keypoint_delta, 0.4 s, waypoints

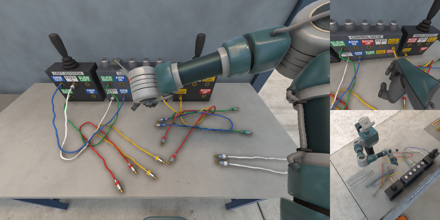R -105 367 366, -48 87 8, 46 17 87, 13, tips 17 28 107, 17 67 108, 6 44 74, -10 41 66, -22 39 60. Base. Head 0 47. Camera 522, 0 73 68, 100 0 0

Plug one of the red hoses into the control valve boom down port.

R498499500503502504499500496t500500500i500500500m500500501r500500500l500500499 B501454500
